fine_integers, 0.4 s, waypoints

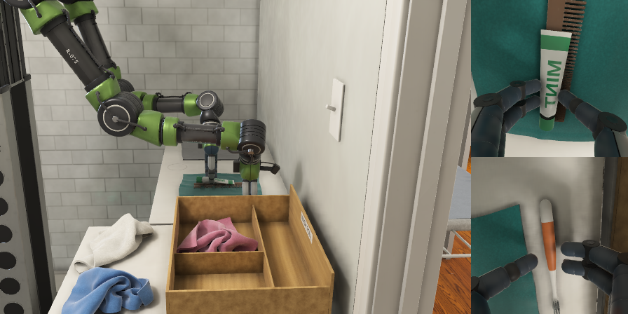R 625 -211 19, 0 0 -100, -4 -100 0, 25, tips 0 -22 129, 12 21 131, -12 21 131. L 522 -22 31, 0 0 -100, 0 -100 0, 20, tips 0 19 145, 12 -18 146, -12 -18 146. Base. Camera 494 -1484 602, 7 94 -32, 100 -7 1
62512,-21122,1945,-31399,664,48,2521,0,-2166,12921,1151,2069,13063,-1151,2060,13060,52175,-2178,3133,31412,32,18,1999,0,1900,14511,1152,-1840,14625,-1151,-1778,14640,0,0,0

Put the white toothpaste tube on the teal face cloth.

62512,-21121,1947,-31399,665,48,2545,0,-2189,12930,1152,2075,13074,-1151,2066,13071,52149,-2192,2678,31411,32,20,515,0,1235,14301,1151,-1109,14374,-1151,-1143,14448,1,4,2
